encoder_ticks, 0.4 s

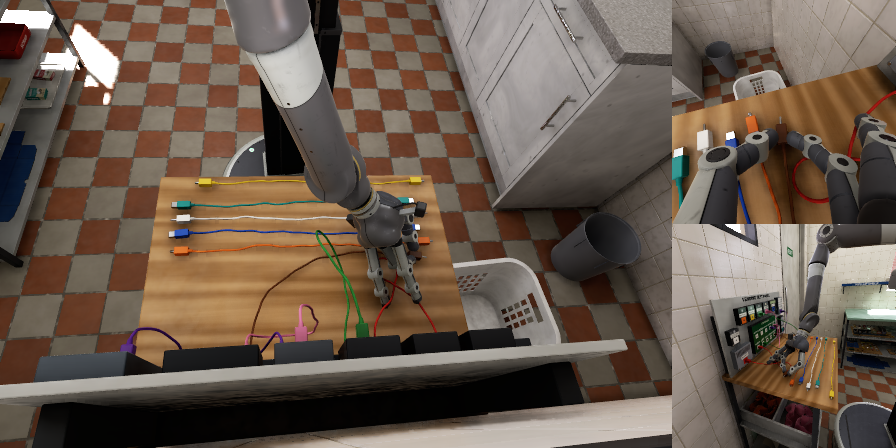R joints 22 77 21 105 -68 -26 88, 571 169 836, 28 62 -73, 91 -41 -1, 10, tips 0 -20 176, 30 100 175, 0 13 177, -30 116 163. Torso joints 966. Camera 862 -120 1565, -45 17 -88, 16 98 11
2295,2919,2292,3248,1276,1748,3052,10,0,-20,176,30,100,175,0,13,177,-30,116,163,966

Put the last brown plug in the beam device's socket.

2259,2835,2260,3398,1621,1627,2919,0,0,-8,172,30,99,175,0,-1,171,-30,105,171,967
